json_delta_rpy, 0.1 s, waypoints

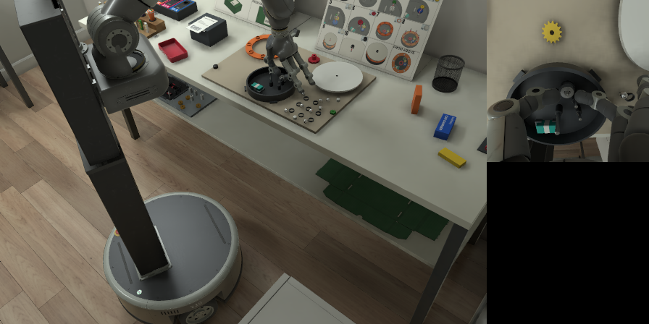R 605 50 878, 1 -3 -100, 33 -94 3, 22, tips 0 -24 158, 30 116 164, 0 21 161, -30 116 164. Base. Camera -29 -1152 1847, 24 65 -72, 90 -43 -9

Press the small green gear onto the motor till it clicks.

{"arm": {"position": {"x": 0.4, "y": -22.4, "z": 27.9}, "rotation": {"roll": -0.2, "pitch": 0.2, "yaw": 0.0}, "thumb": {"thumb_x": 0.0, "thumb_y": 0.2, "thumb_z": 0.2}, "index": {"index_x": 0.0, "index_y": 6.9, "index_z": -5.5}, "middle": {"middle_x": 0.0, "middle_y": -0.4, "middle_z": -0.1}, "ring": {"ring_x": 0.0, "ring_y": 8.1, "ring_z": -7.1}}}
